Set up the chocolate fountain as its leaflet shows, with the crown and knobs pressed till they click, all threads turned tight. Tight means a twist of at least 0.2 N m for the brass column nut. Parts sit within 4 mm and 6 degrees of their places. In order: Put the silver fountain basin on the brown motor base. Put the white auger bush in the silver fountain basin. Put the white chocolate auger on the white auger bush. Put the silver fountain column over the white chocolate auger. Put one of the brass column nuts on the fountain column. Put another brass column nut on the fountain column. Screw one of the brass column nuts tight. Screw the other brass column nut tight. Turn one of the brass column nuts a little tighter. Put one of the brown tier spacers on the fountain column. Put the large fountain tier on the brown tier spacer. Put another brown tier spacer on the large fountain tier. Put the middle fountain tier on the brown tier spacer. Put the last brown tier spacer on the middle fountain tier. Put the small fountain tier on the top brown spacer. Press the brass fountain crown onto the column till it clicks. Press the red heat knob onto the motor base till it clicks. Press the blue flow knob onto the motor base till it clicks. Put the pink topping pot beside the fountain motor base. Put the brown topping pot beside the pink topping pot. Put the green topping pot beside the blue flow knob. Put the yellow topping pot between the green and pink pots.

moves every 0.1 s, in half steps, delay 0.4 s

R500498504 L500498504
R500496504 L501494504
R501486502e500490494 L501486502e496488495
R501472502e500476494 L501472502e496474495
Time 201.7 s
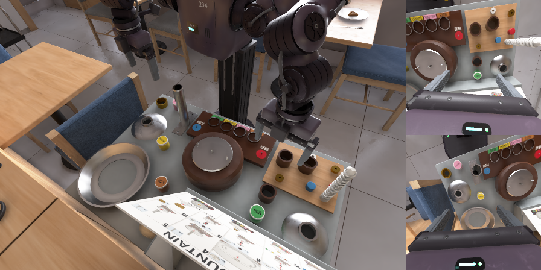C551 R447594390500600500572500431110e448509475 L539614325500600500573500431110e582528386

R501462504e500464496 L500462504e497464497
R500454504e503460497 L500452504e497458497
R500448504e503458497 L500446504e495454498
R500450504e502460495 L500448504e495456498
R499454503e500462496 L501454502e495458498
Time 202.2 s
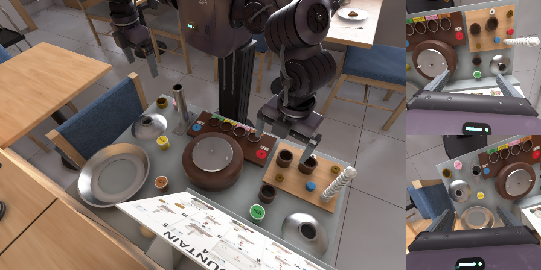C551 R447588390500600500573500431110e448504475 L539609325500600500573500431110e581523386

R501462502e500464494 L501462502e496462495
R501462502e500462494 L499462503e498462494
R501460504e500460494 L500458504e498460494
R500456504e500460496 L501454504e497458497
R500456504e500462496 L500456504e497458497
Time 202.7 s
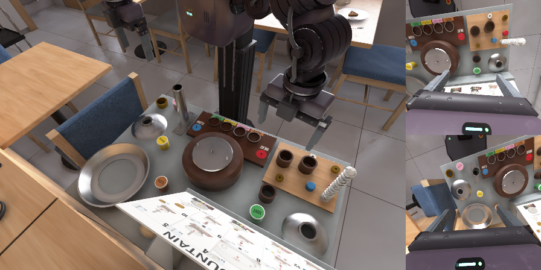C551 R447577390500600500573500431110e449494475 L539597325500600500573500431110e581513387

R500458504e500462496 L500458504e496460495
R500460504e500462494 L500460504e496460495
R499460503e502462493 L501458502e496460495
R501458502e502462493 L501458502e496460495
R501460504e500462494 L500460504e498462494
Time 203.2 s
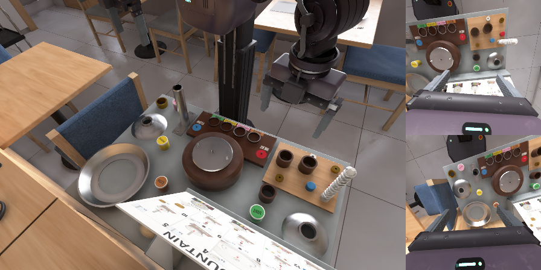C551 R447564390500600500573500431110e449481475 L539585325500600500573500431110e581499387

R500470504e497464492 L500468504e499464492
R500482504e497476492 L500480504e497476492
hold
hold
hold
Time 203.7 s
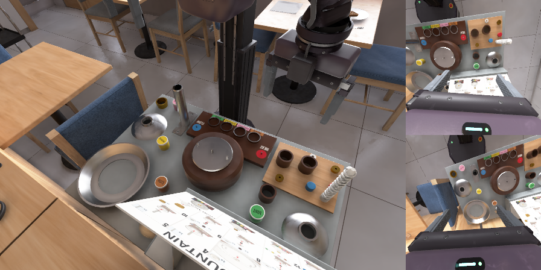C551 R447555390500600500573500431110e448472475 L539575325500600500573500431110e581491386

hold
hold
B500501501
B499507504
B499517509
B498527515
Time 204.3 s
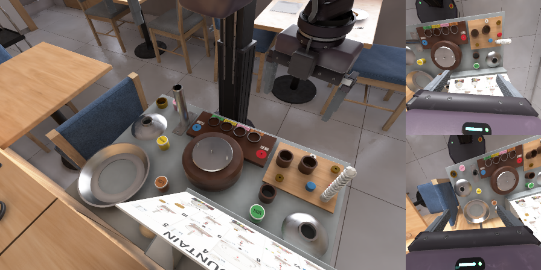C551 R447553390500600500573500431110e448468475 L539574325500600500573500431110e582488386

B497535520
B496541524
B496546526
B495548527
B495549527
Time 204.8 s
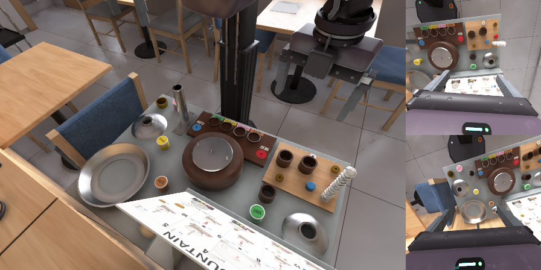C551 R453553385500600500574499433110e453468469 L547573322501600500574500433110e589488384

B496547527
B496543525
B496536521
B497529517
B499521512
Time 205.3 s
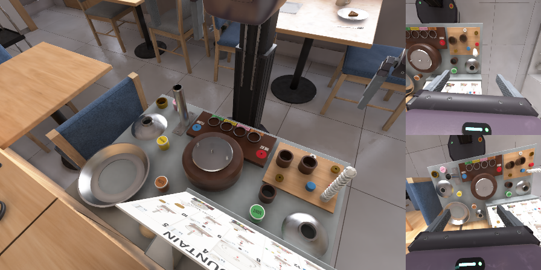C551 R485553364500600500581500441110e475468448 L584574310500600500581500441110e618488377

B500512507
hold
hold
hold
hold
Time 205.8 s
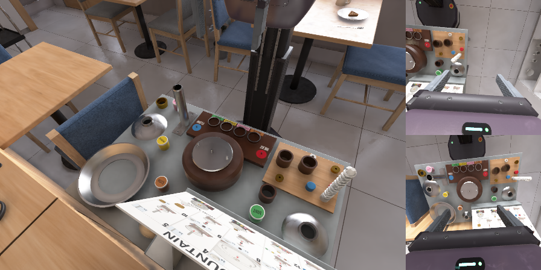C551 R509553351499600500585501447110e492468434 L612574305500600500585501447110e641487374

hold
hold
hold
hold
hold
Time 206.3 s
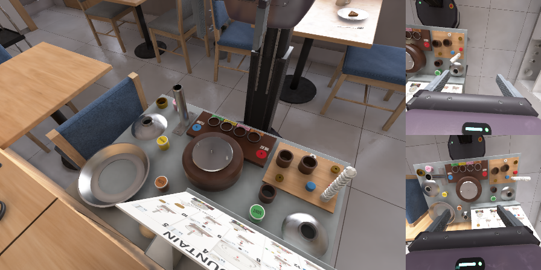C551 R509553350500600500585500447110e493468433 L612573305500600500585500447110e642488373

hold
hold
L503500503500502500500
L506500504499506503500
L508502505497512503500
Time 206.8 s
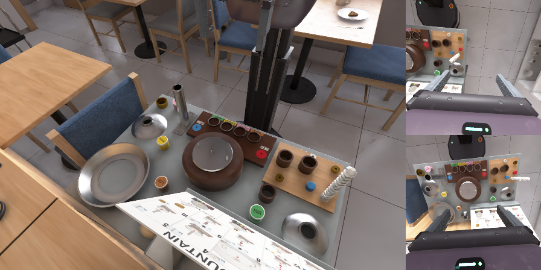C551 R509553350500600500585500447110e493468433 L613574305500600500585500447110e642488373

L511502507497516503500e515512505
L511504507495520504500e519518506
L514506508495526504500e522520509
L514510510493532505500e525524510
L512514508493538505500e528528511
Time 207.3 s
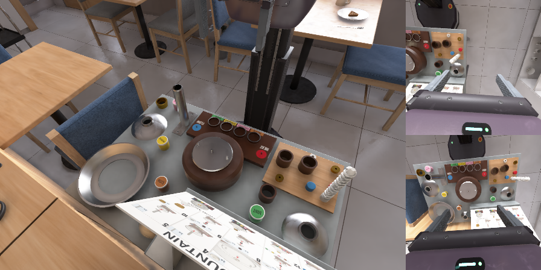C551 R509553350500600500585500447110e493468433 L614574305498600499582501442110e644489375

L508518510492542507500e529532510
L504520511492546507500e532538512
L497524510489550506500e531544508
L488526509487556505500e528546507
L481526507485562506500e527550505
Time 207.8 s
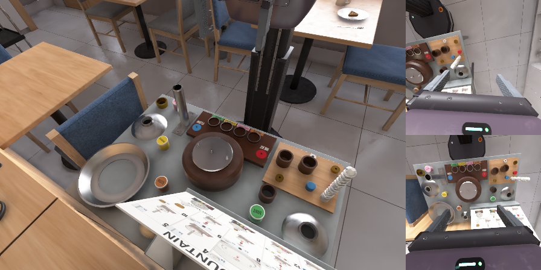C551 R509553350500600500585500447110e493468433 L618578306493600495561501421110e652496379

L473528508482566504500e525556499
L464528507482568504500e521558494
L455526504480572503500e515558488
L445522501475576503500e512558485
L438516499473578501500e508556482
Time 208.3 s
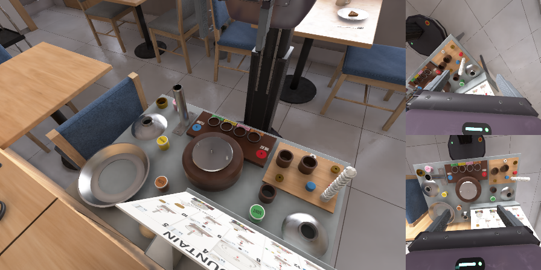C551 R509553350500600500585500447110e493468433 L615585308482598491512493401110e660509382

L434512501471580498500e502550476
R500500504 L430508500471580496500e495546468
L427502499468578495500e492544467
L427496499466578493500e490538467
L430490500465576492500e488530466
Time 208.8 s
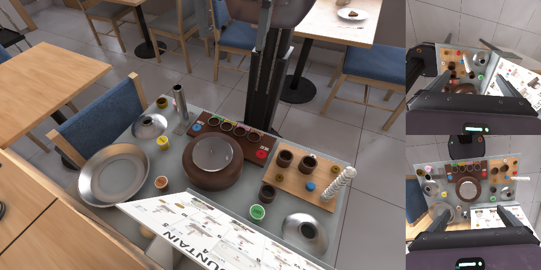C551 R509553350500600500585500447110e493468433 L603591308472595486452474416110e663521379

L432486500464574490500e482522464
L436484500464570490500e482516464
L441482502466566489500e482512468
L446480503468560488500
L452480503470554488500
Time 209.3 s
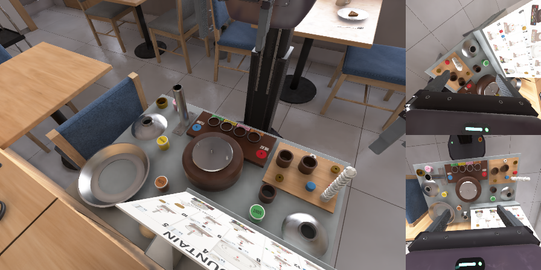C551 R509553350500600500585500447110e493468433 L582591307465592481408462489110e660533369

L456480503470550488500
L463480503472544489500
Re500502496 L469482503477536489500e486494480
L475484503481530490500
L477482502482526492500
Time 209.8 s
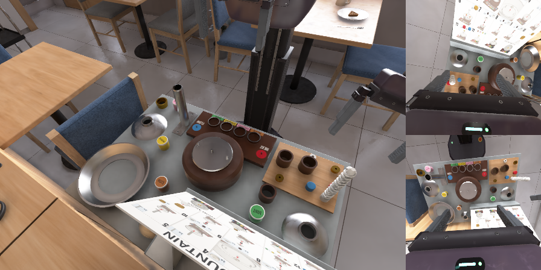C551 R509553350500600500585500447110e493468433 L568587307462589475415476547110e656535363

L484490504489518493500
L492494503494510496500
hold
hold
hold
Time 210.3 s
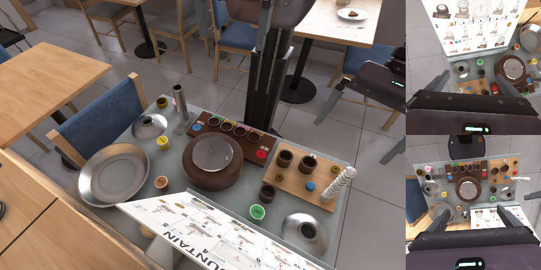C551 R509553350500600500585500447110e493468433 L560583307461587470434497575110e653534359

hold
L498498505
L498496507
hold
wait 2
R486512514499504498500 L501520515
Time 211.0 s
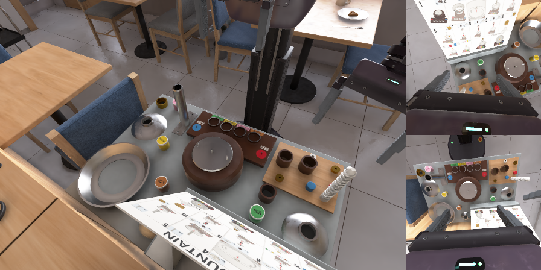C551 R509553350500600500585500447110e493468433 L559583307461587469438500578110e652534358

R472530529497508497460 L505544526500502500460
R462552552495516493460 L511570541500504500460
R459572573495524491460e414506527 L518592553501510497460
R461584585491532488500e381526525 L527600562504526492500
R460586583490536489500e362546523 L537600565507540489500
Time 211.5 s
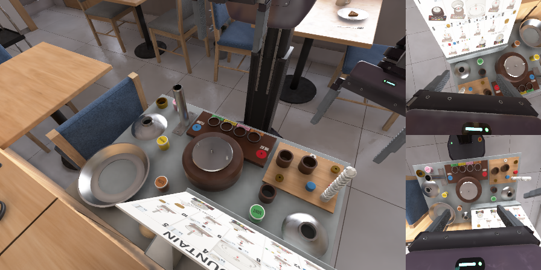C551 R508556352501600500584499446110e492468434 L559586309461587469438500578110e653534359

R453590575488540490500e362566525 L544600567508546486460
R444592563486542490460e381572531 L548598566507546485460
R438592551483546489460e386590538 L548598567504538488463
R430592541481548490460e384616545 L550596567501526491500
R421594529482548492460e392636555 L550594565500514496500
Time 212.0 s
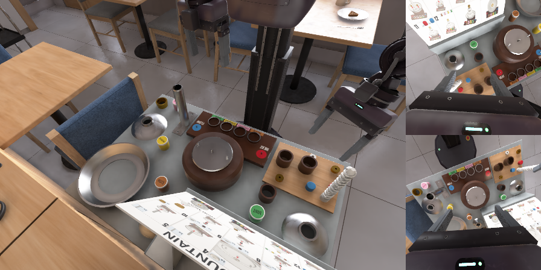C551 R496580373509599488562485423086e457477444 L568614326462591484461500592070e660535370

R413592519481548494469e415644565 L547592564e508500516
R409590508480546497500e439644578 L546592562e505504507
R406588499478546499500e465624579 L542586555
R401588492481546501500e485598569 L533570543
R400586488481542501500e495568549 L519550527
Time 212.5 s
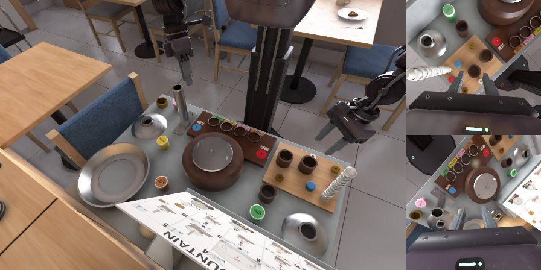C551 R478603383509595470526469409031e433502455 L581639341466594494482500598037e662535374

R396584485482538502500e496542525 L507526512
R398582482482536504500
R399582482484530504500 L501498502
R401582481488522502500
R405582480492512503500
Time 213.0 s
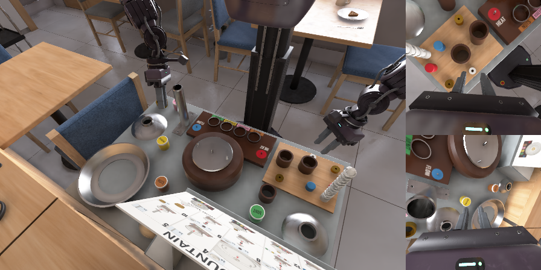C551 R452628382494588453487453413022e424532474 L590658352466594494482500598033e661536372

R411578479
R432562478
R456542480
R481518488
R494502496
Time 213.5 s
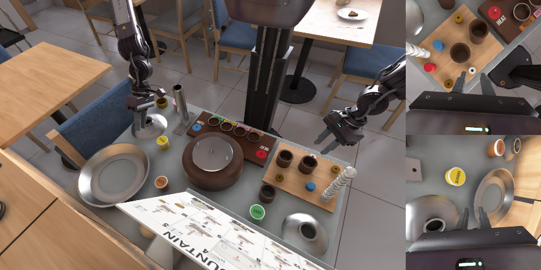C551 R423654379480583448471445422022e424542468 L590658352466594493482500598033e661536372

hold
hold
hold
hold
L500500500
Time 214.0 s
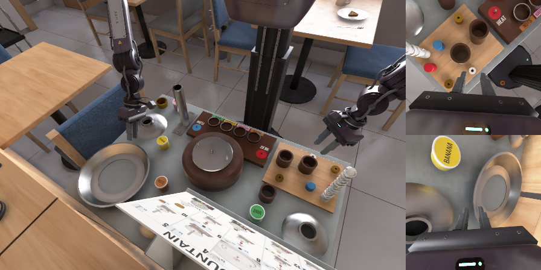C551 R417660376481583448471444422022e424545464 L590658352466594493482500598033e661536372

L499500498
hold
hold
R501498502
hold
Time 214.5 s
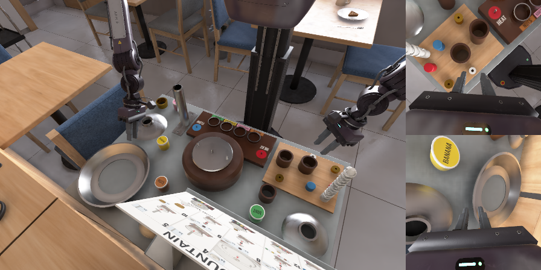C551 R417660376481583448472444422022e424545463 L590658352466594493482500598033e661536372

R500504496
R501514485
R499524479
R496532478
R495530481
R495524487
R497516492500500500478
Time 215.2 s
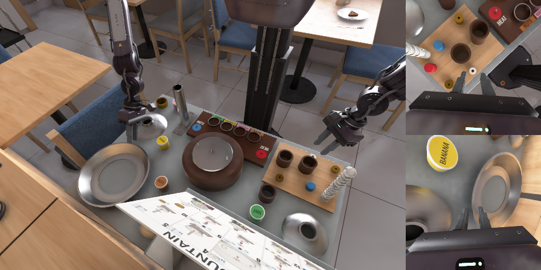C551 R416663373480583447472444422022e425547459 L589658352466594493482500598033e661536372

R499508496
hold
hold
hold
hold
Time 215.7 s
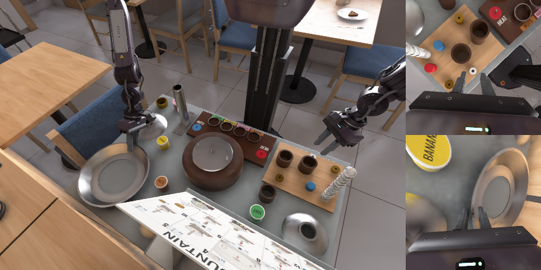C551 R415669369481583448471444422022e426551454 L589658352466594493482500598033e661536372

hold
hold
hold
R511482502
R526462501
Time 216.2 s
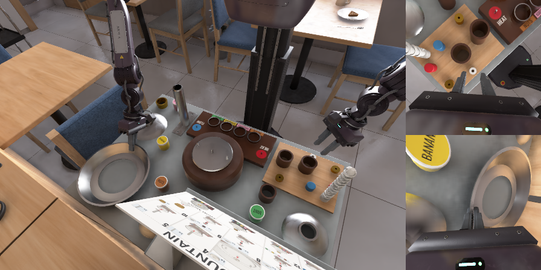C551 R415669369481583448471445422003e426552453 L589658352466594493482500598033e661536372

R547434495e491464516
R570418498496498501500
R582412497496496501500
R583414499496496501500
R585416499496496500500
R589418499497494499500
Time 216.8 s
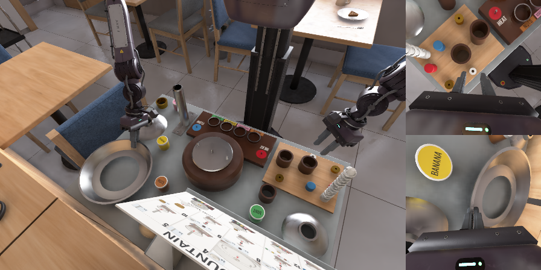C551 R421662369481584449471445421003e425547456 L589658352466594493482500598033e661536372

R592424502
R598432505496494501500
R605442508496494501500e505484462 Le499504496
R609452513496494500500e507486444
R613468518496494500500e514494429 Le497500492
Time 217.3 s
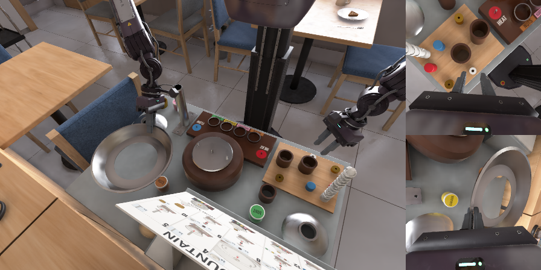C551 R444640369483584448474445420003e424538460 L589658352466594493482500598033e661536372

R613484524498494501500e524508414
R616496525
R613514529498496501500
R601532525497494499500
R580548521
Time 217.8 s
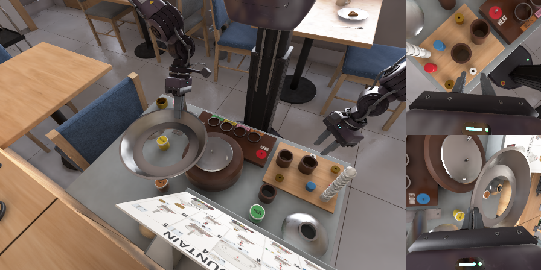C551 R475626372485583447477445420003e427535442 L590658352466594494482500598033e661536371

R547554517496498500500
R519550510496498501500
R503530503
hold
hold
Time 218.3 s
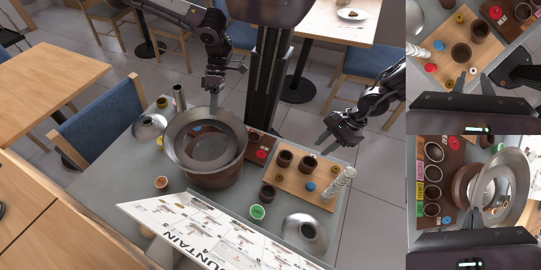C551 R502635377487584447480445419003e440548420 L590658351466594494482500598033e661536371

hold
hold
R499496503496500500500
R499502503 L496506501499500498500
R501510502 L494520500
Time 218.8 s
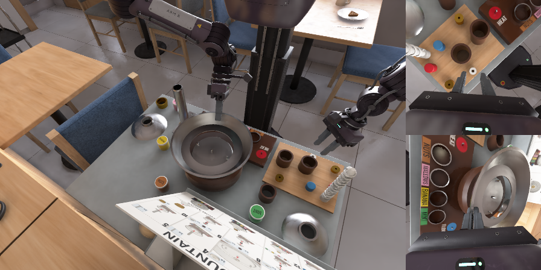C551 R503641377487583447481445419003e441550419 L589658352466594494482500598033e661536371

R501518502496500501500 L492534501
R501520502 L489540500
R499520503 L490538502
R500520504 L492530501499500498500
R500520504 L495520504499500498467
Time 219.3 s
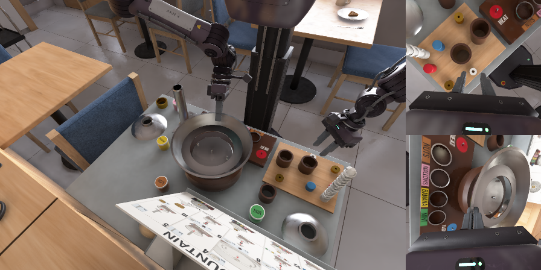C551 R503642377487583446480445419003e441549419 L589660351466594493482501598033e660537369

R501518502 L497510503
R501512502 L499502503
hold
hold
hold
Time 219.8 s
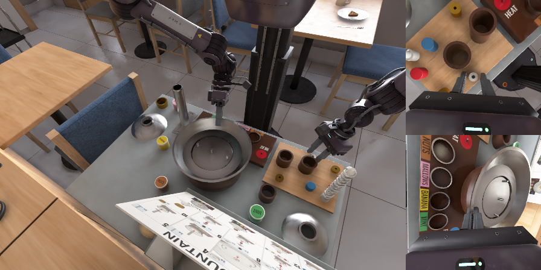C551 R503649377487583446481444419003e443550417 L587670351467594493482501598033e654543361

hold
hold
hold
hold
hold
hold
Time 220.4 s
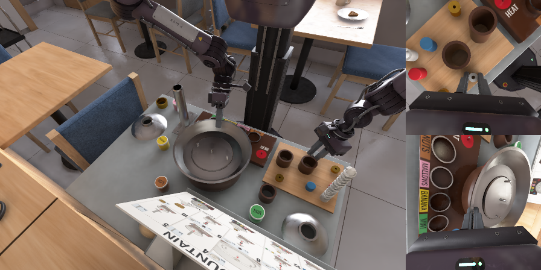C551 R503650377487583445481444420003e444550417 L586670351467594493482501598020e654543361

L500498504
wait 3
R499500503500500500517 L499472503
R501498502 L496444501
L489422498
L477412496
L454412491
R500494504 L432422484
R501478515501502497500 L408442476
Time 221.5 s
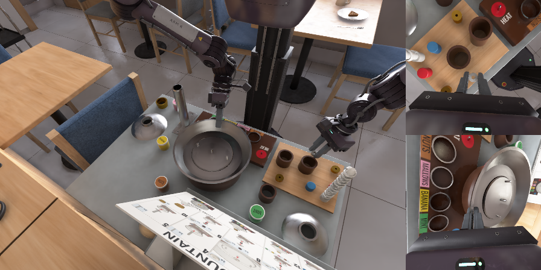C551 R503650377487583446481444419003e444550417 L586662351467594493482501598020e657540365

R503460531502506495500 L390460472
R502448551503514486500 L382474475
R496450563504524477540e459514562 L382484480
R482474573505528473540e448494579 L387490488e402524419
R472500574504530471540e442468596 L396492496
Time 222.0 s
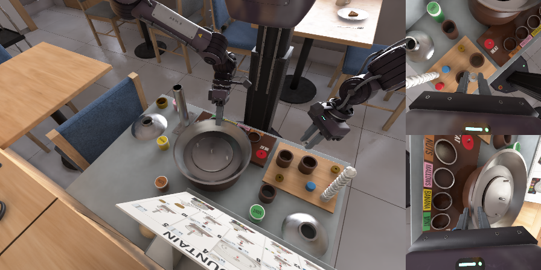C551 R504646380487584447478445419020e441551420 L565642346467594493482501598020e653540360

R470512564502530471540e446464607 L408492500
R474516550499526473531e459472609 L420494504
R477520541497524475500e472490604 L428496507
R473522538497526474500e482504618 L427496510
R467530544493530469500e494514634 L407496515
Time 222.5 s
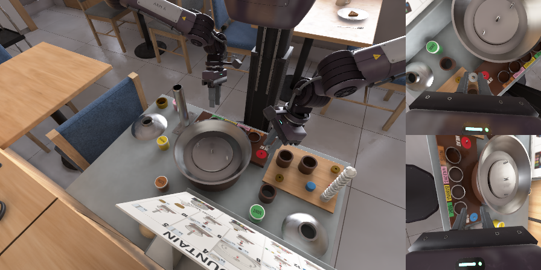C551 R499641398496588452446458427045e428548443 L535639343467594493482501598020e628547340

R457534550489536464500e510514643 L390498519
R448534551484538463500e521504637 L387500523
R443530549481538466500e527494618 L401506521
R437518542480538469500e526480595 L435516515
R433498531479536472500e528472575 L469520507
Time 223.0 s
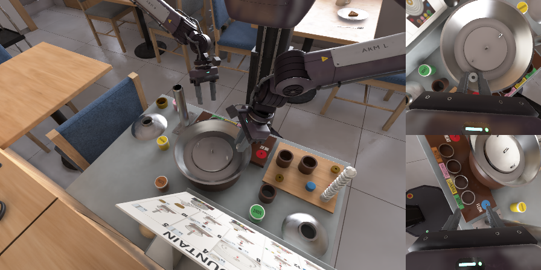C551 R491648410506585447418474449060e426549477 L511639346467594493482501598020e603551333

R434470505478532476500 L492514503
R441456485480526482500
R460466472484518487500
R475486473491512493500 L502498499
R490496484
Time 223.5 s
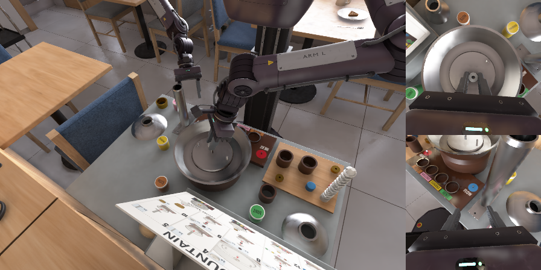C551 R473650420507570429402494483062e433543502 L495642350467594493482501598020e586554334

hold
hold
R504498500
hold
hold
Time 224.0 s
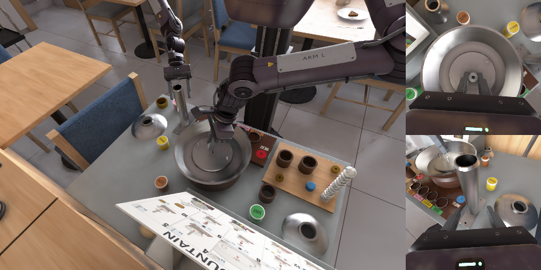C551 R466646415505564424400499493062e434541504 L495642350467594493482501598020e586554334

R504500500 L504500499
hold
L504498499
hold
hold
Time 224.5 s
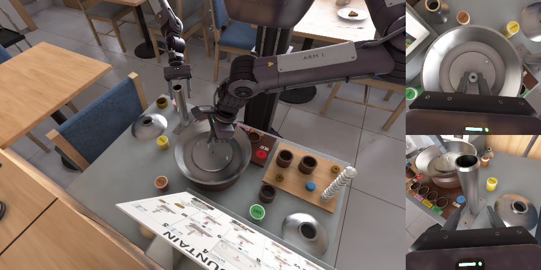C551 R466646415505564424400499493062e434541504 L495642350467594493482501598020e586554334

L503510501
L503522501
L503524501
L503520501
L503512503
hold
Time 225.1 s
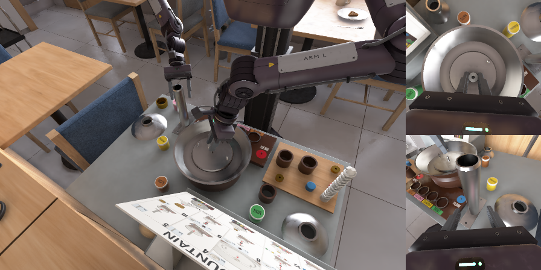C551 R466646415505564424400499493062e434541503 L495643350467594493482501598020e586555334

hold
hold
L503506501
L503512501
L503516501
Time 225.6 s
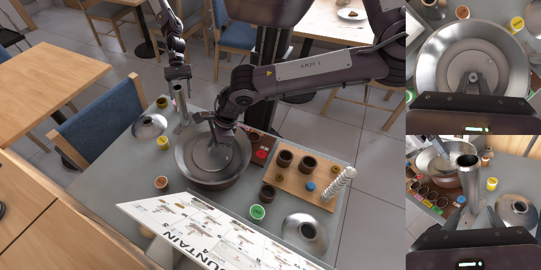C551 R466646415505564424400499493062e434541503 L495648350467594493482501598020e586557335

L503514501
L503508501
hold
hold
L503498501500500500512
L503496501
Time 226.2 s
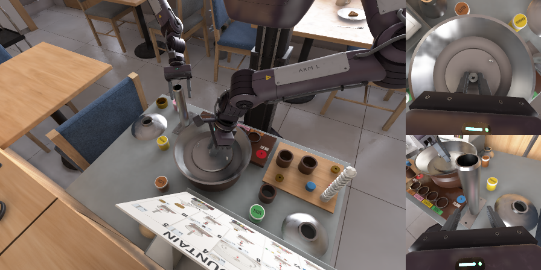C551 R466646415505564424400499493062e434541503 L495651350467594493482501598020e586558335

hold
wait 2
L504496499
L515480499
L530464500501500502515
L559458493
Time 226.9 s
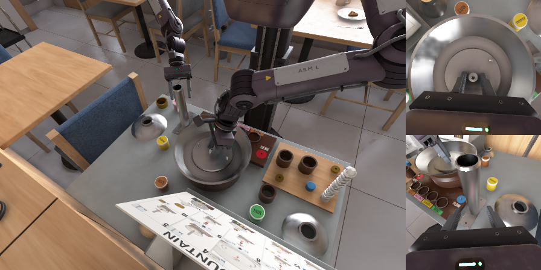C551 R466646415505564424400499493062e434541503 L495651350467594493482501598032e586558335

L588458485
L609462479501496502500
L620468477500490504500
L623474474496480512500
L623482474494470519500
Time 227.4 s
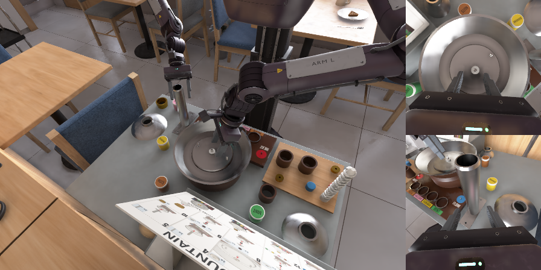C551 R466646415505564424400499493062e434541503 L502645349466594493482501598047e594555334

L624492473491462522500
L626498471487456524500
L625504469486454525500
L624508467484454525500
L625512464481454524500
